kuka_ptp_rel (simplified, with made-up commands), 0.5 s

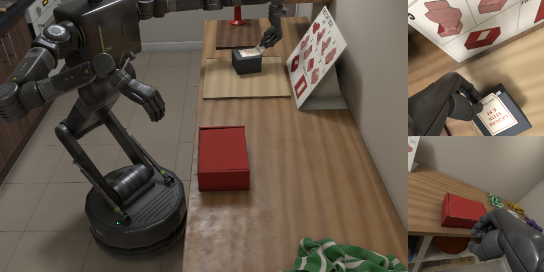R joints 67 65 -60 128 49 -65 59, 472 -209 1023, 22 17 -96, 96 12 24, 14, tips 15 33 124, 21 61 125, 4 62 125, -12 63 122, -28 65 109. L joints 76 64 -61 54 81 -105 36, 431 536 967, -49 -53 -69, -47 -51 72, 0, tips 15 -38 124, 21 -52 126, 4 -53 125, -12 -51 122, -27 -53 109. Torso joints 299. Base. Camera 1317 -1007 1746, -52 63 -58, 80 60 -5

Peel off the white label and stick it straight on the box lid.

R: GRIP(15.3)
R: SET_thumb({thumb_x 0.0, thumb_y -5.3, thumb_z 1.9})
R: SET_index({index_x 0.0, index_y 3.6, index_z 1.1})
L: PTP_REL {A1 6.10, A2 -2.17, A3 0.46, A4 -4.12, A5 -3.19, A6 -5.20, A7 -1.96}
L: SET_thumb({thumb_x 1.0, thumb_y -3.6, thumb_z -1.4})
L: SET_index({index_x -0.1, index_y 3.1, index_z -0.5})
L: SET_middle({middle_x 0.0, middle_y 1.7, middle_z 0.3})
L: SET_ring({ring_x 0.0, ring_y 0.1, ring_z 0.0})
L: SET_little({little_x -0.1, little_y -0.4, little_z 0.1})
